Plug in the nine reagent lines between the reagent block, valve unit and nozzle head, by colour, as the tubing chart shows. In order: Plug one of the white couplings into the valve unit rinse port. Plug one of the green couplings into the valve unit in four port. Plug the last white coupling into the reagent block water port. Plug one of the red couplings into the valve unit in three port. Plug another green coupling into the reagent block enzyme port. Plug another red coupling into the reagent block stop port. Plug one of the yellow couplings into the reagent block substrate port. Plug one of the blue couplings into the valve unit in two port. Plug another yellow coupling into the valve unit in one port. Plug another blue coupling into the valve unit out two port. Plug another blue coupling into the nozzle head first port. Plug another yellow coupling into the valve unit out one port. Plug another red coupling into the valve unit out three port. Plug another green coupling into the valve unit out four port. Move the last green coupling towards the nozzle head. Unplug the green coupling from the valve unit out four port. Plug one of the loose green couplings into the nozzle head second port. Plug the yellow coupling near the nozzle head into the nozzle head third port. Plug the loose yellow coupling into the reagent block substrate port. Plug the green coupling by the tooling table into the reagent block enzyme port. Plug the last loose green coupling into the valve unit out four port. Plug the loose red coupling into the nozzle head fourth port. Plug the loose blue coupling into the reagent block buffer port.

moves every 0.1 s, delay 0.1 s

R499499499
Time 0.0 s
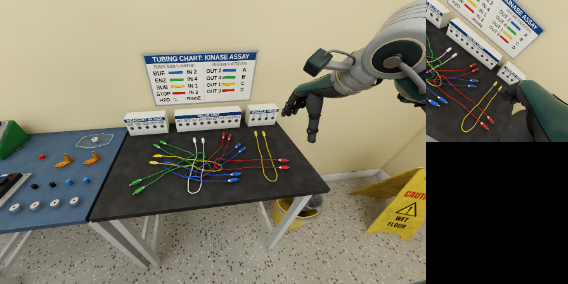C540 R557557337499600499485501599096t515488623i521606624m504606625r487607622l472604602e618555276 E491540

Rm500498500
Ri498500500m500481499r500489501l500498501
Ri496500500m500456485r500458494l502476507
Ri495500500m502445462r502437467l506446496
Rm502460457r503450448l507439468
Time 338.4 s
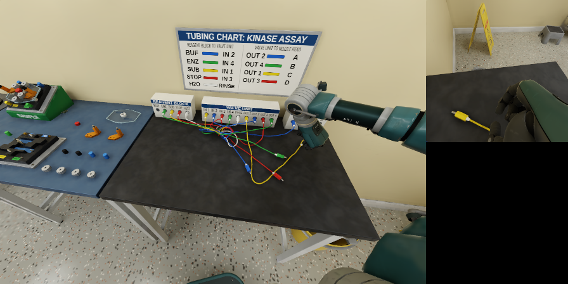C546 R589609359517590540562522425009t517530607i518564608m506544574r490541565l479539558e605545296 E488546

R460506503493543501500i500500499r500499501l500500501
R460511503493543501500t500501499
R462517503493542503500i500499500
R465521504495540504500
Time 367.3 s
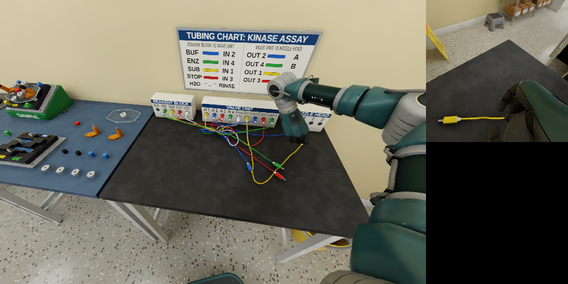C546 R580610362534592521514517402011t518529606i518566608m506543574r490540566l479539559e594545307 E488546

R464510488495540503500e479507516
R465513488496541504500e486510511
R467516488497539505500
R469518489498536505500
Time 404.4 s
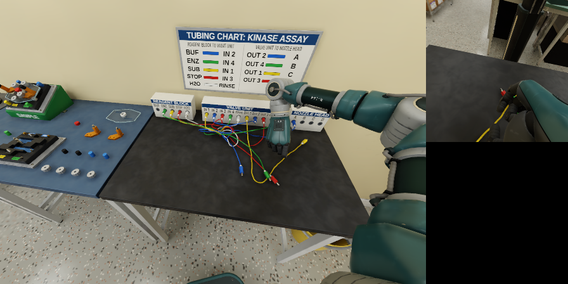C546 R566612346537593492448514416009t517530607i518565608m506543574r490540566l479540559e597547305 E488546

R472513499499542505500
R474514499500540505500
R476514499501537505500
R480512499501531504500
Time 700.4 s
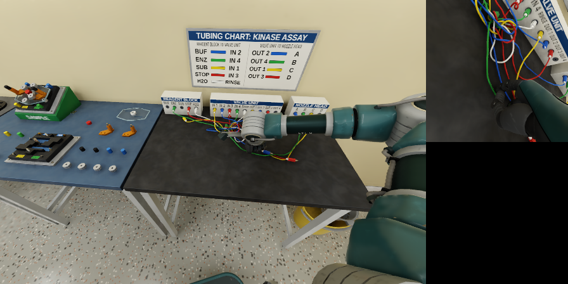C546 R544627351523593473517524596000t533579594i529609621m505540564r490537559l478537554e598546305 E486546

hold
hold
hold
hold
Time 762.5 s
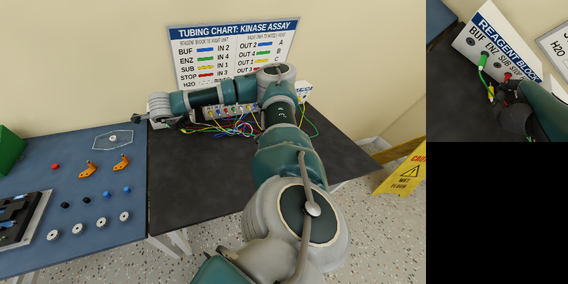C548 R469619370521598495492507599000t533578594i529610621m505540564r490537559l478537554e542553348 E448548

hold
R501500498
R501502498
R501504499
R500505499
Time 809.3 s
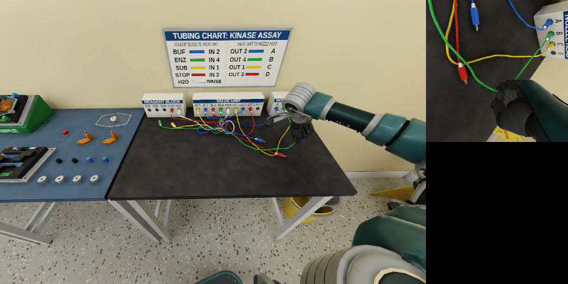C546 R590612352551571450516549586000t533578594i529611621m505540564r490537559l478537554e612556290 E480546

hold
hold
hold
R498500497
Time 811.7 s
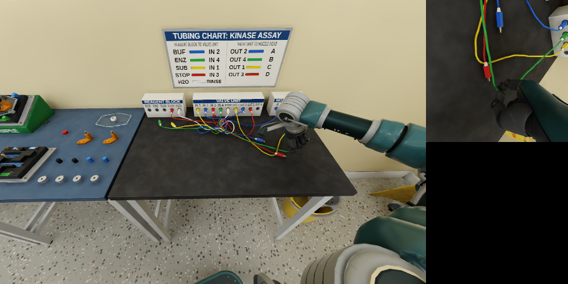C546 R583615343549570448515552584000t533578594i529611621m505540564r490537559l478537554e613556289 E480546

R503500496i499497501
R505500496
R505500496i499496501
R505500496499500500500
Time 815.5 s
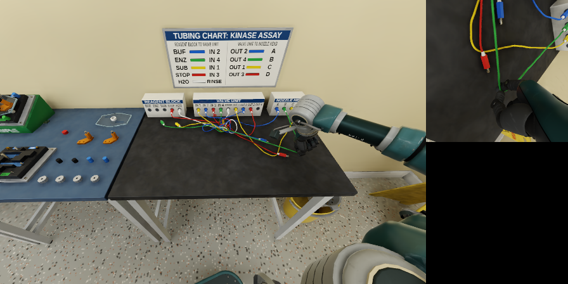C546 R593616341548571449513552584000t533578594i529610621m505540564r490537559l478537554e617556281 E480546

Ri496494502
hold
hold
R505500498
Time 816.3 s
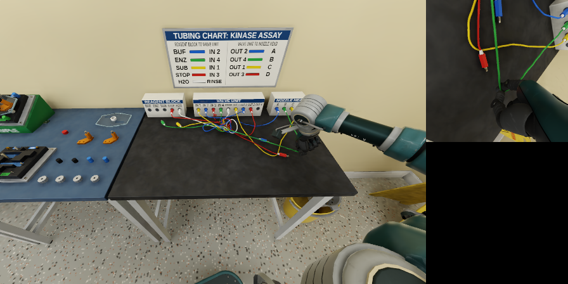C546 R594616342548571449513552585000t533578594i529610621m505540564r490537559l478537554e617556280 E480546

Ri496495502
hold
hold
R506500497
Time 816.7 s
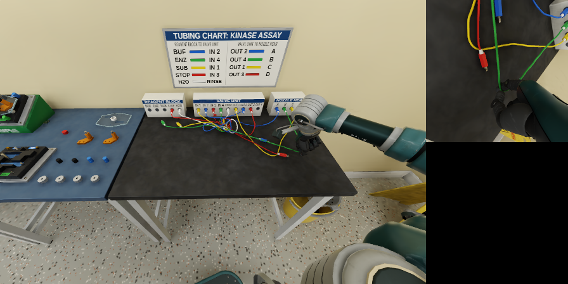C546 R594616342548571449513552585000t533578594i529610621m505540564r490537559l478537554e617556280 E480546

R508500497
hold
hold
hold
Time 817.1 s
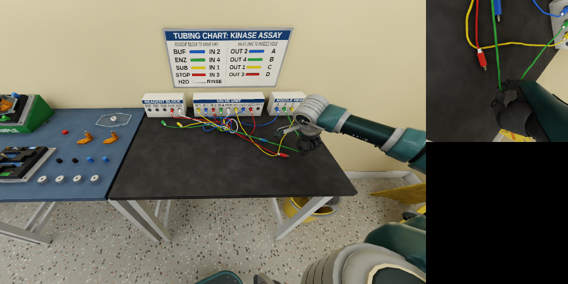C546 R595616342548571449513552585000t533578594i529610621m505540564r490537559l478537554e618556280 E480546

R506500497i496494502
R508500497
R508500497
hold
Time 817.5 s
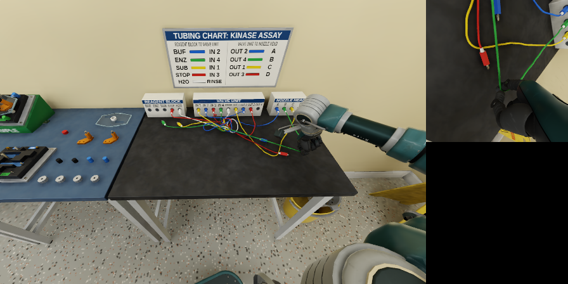C546 R596616342548571449513552585000t533578594i529610621m505540564r490537559l478537554e618556279 E480546

hold
R504500496
hold
Ri495493503
R503501497500502499500
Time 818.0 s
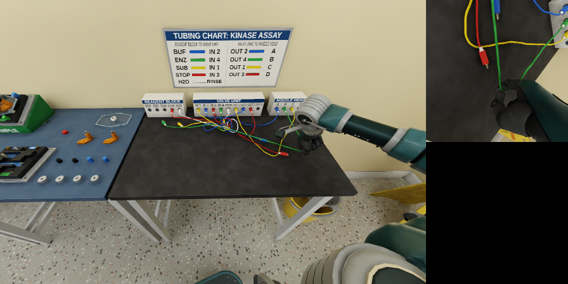C546 R596616342548571449512552585000t533578594i529610621m505540564r490537559l478537554e618556279 E480546

R499503499504504502500
R494506501509506505500
R491507503512506507500
R489508504512506508500i498496501
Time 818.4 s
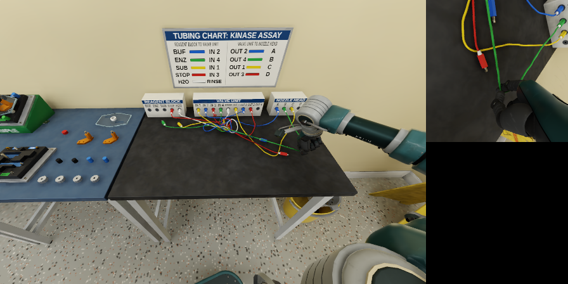C546 R594618343542578454514545588000t533578594i526607623m505540564r490537559l478537554e619556277 E480546

R489508505513505509500i499498501
R490508506514505509500i501500500
R492507507515504510500i501502500
R494507507515503510500i502502499
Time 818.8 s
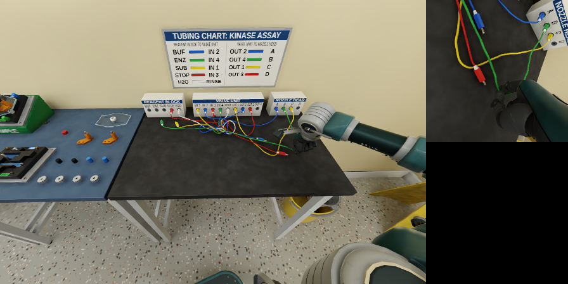C546 R589622347529590467515529594000t533578594i526605623m505540564r490537559l478537554e620556272 E480546

R494507507515503509500i502504498
R493506508515502509500
R490504512514501509500i501503499
R486501515512501507500
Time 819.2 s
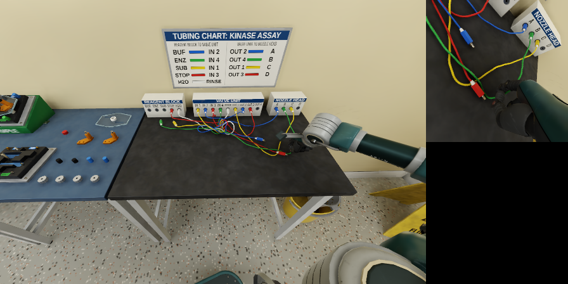C546 R586625352515598487516510598000t533578594i528609622m505540564r490537559l478537554e621555267 E480546

R483491515508504503500
R483479513505506499500
R484470509502508497500
R486467506500509496500
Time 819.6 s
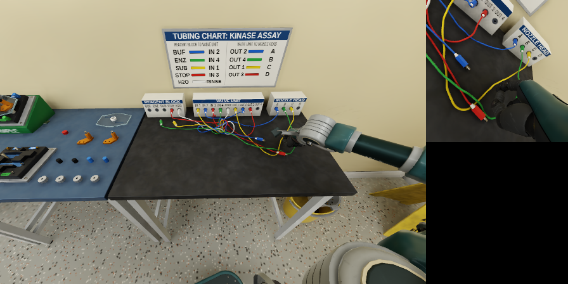C546 R579620358512599497522501598000t533578594i528610621m505540564r490537559l478537554e620556273 E480546

R487470504499508496500
R490476503499507496500
R494486501
R498495499
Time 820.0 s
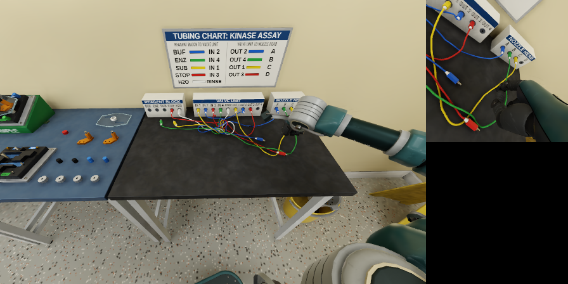C546 R575608360517598494533500595000t533578594i528610621m505540564r490537559l478537554e617556280 E480546

hold
hold
R486499502499504498500
R470499505498509497500
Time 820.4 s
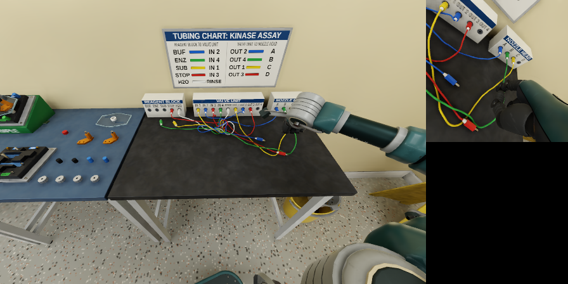C546 R575608360517598494534500594000t533578594i528610621m505540564r490537559l478537554e616556283 E480546

R454499509498514495500
R447499511497517494500
R442500511496518493500
R442501511495519494500
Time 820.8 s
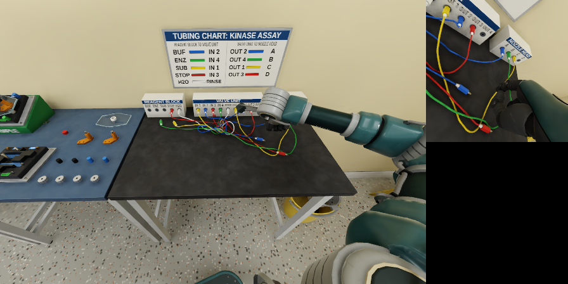C546 R556608364522597486553501585000t533578594i528610621m505540564r490537559l478537554e598558308 E480546

R445504510496518494500
R450508509496517494500
R457512507495515495500
R463513507496514496500
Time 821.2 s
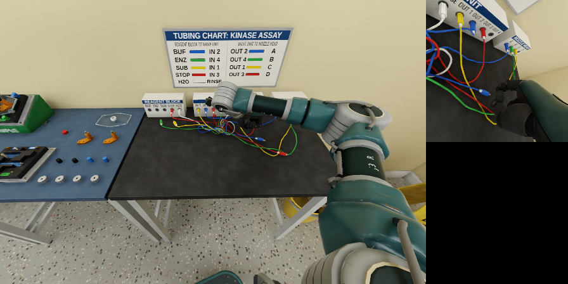C546 R534611368525593473573500568000t533578594i528610621m505540564r490537559l478537554e573557325 E480546

R466516507496514497500
R468517507496513497500
R472515506497511498500
R477511504498509499500
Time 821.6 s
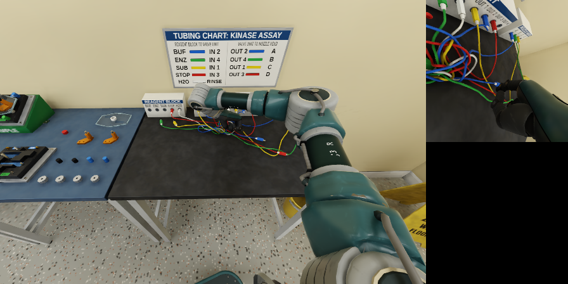C546 R519617371523590462585500552000t533578594i528610621m505540564r490537559l478537554e552556331 E480546

R487506501499505499500
R495502499
hold
hold
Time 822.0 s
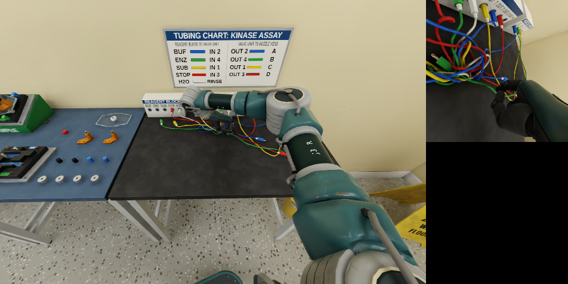C546 R515620372521589459588500547000t533578594i528610621m505540564r490537559l478537554e547557331 E480546

R497497500499507503500e495494501
R494495501498514507500
R492494502498519509500e492495501
R493495501499521509500
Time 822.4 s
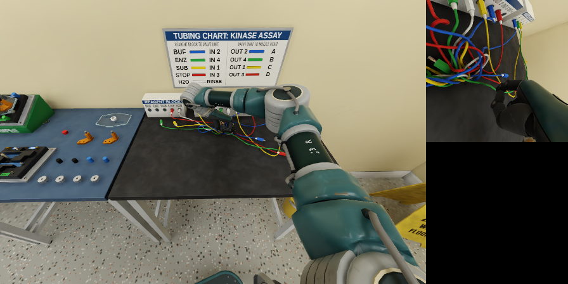C546 R513619372510589456594507535000t533578594i528610621m505540564r490537559l478537554e545555331 E480546

R493495501500521509500
R492498500500521509500
R492500501500521510500
R492502501501521510500
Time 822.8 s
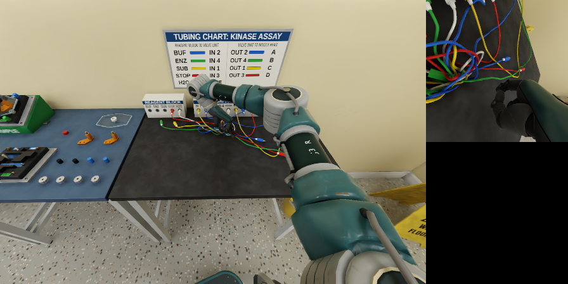C546 R508618373484588456598520504000t533578594i528610621m505540564r490537559l478537554e545557331 E480546

R492503501502521509500
R492505501503521509500
R493505500503519508500
R494504500503515506500
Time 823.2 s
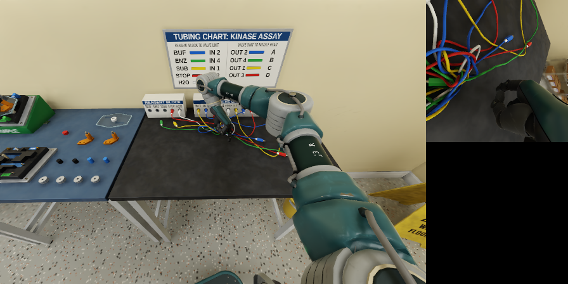C546 R504620375460586468591533475000t533578594i528610621m505540564r490537559l478537554e550560331 E480546

R496502499502508503500
hold
hold
R499499499500500500500
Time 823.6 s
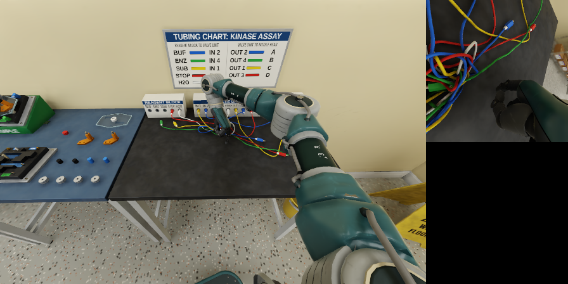C546 R503621375454585474587537467000t533578594i528610621m505540564r490537559l478537554e552561330 E480546

Re494473501
R500499498
hold
hold
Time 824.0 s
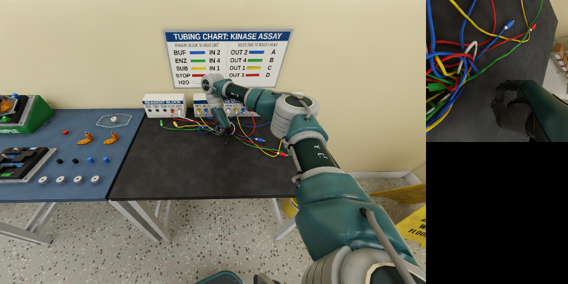C546 R503621375454585474587537467000t533578594i528610621m505540564r490537559l478537554e552561330 E480546

R499487499
R497475498501497500500e497482502
R490474497504489498500
R482480496507480496500e483474502
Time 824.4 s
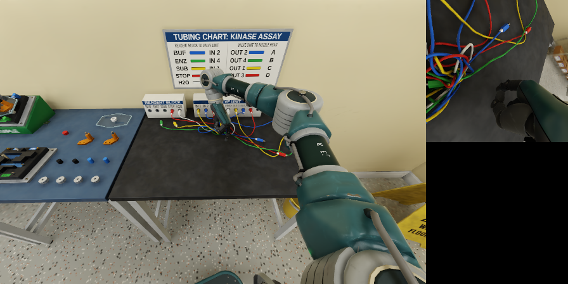C546 R501614375456586473589537474000t533578594i528610621m505540564r490537559l478537554e551556331 E480546

R477488496508474496500
R476491496509472496500
R477494496510472497500
R476494497510471498500
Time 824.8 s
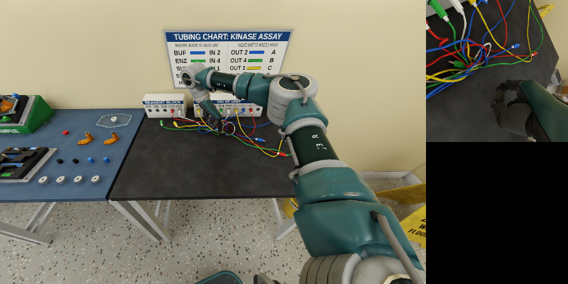C546 R492610374472591470593533515000t533578594i528610621m505540564r490537559l478537554e545548331 E480546

R474496501508470498500
R471499506506469496500
R469502509505468495500
R468502510506468495500
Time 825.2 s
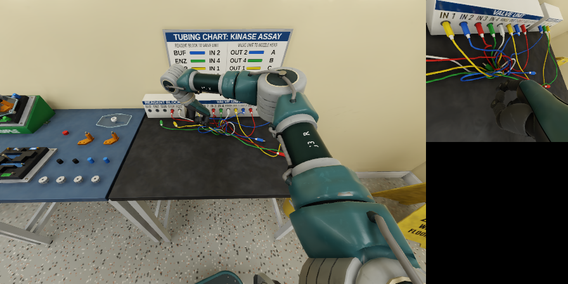C546 R481610377491595470577525558000t533578594i528610621m505540564r490537559l478537554e536546331 E480546

R469502511507468495500
R469502511507467495500
R468502511507467496500
R469503511507469497500
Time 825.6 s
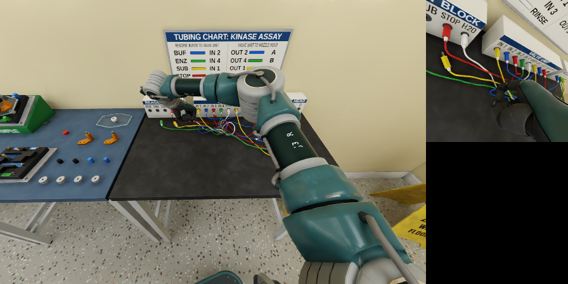C546 R469611382511597480542514590000t533578594i528610621m505540564r490537559l478537554e526545330 E480546

R474510513506475499500
R481517515505482500500
R490520514503491500500
R496518512
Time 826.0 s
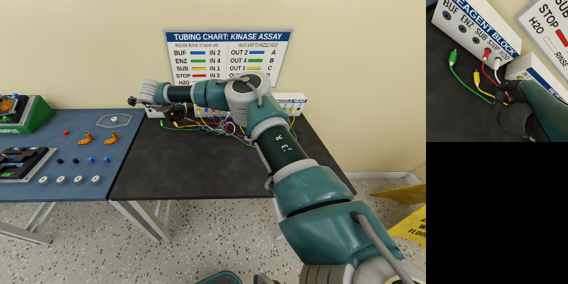C546 R461617389517598490516507598000t533578594i528610621m505540564r490537559l478537554e521549329 E480546

R499512506500500501500
hold
hold
R500499499501500500500
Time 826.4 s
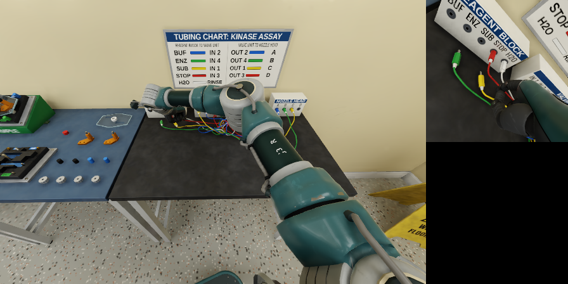C546 R461620391516598490515508598000t533578594i528610621m505540564r490537559l478537554e520552329 E480546

hold
R500500499
R500502499
R499504500
